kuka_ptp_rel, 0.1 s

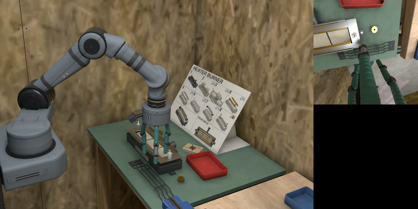R joints -67 98 39 87 -16 62 -81, 479 -72 112, 1 0 -100, 54 -84 0, 76. Torso joints 800. Base. Camera -110 -1090 826, 46 79 -40, 87 -49 3

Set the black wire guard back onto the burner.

PTP_REL {A1 -1.17, A2 1.89, A3 1.14, A4 1.75, A5 1.13, A6 -3.63, A7 1.00}
GRIP(86.7)
